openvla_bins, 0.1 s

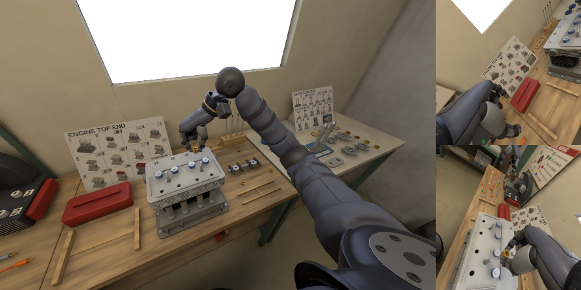R -72 11 467, 1 78 62, -100 1 0, 4, tips 15 33 124, 16 60 125, 7 45 63, -10 43 56, -22 42 51. L -506 116 292, 0 78 62, -3 62 -78, 43, tips 15 -7 125, 15 -87 126, 6 -43 74, -10 -40 66, -22 -39 60. Base. Head -23 39. Camera 624, 0 -78 -63

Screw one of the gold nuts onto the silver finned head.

109 128 132 128 118 120 0 128 128 128 128 128 128 128 128 128 128 128 128 128 128 128 128 128 128 128 128 128 113 128 128 128 128 128 128 128 128 128 128 128 128 128 128 128 128 128 128 128 128
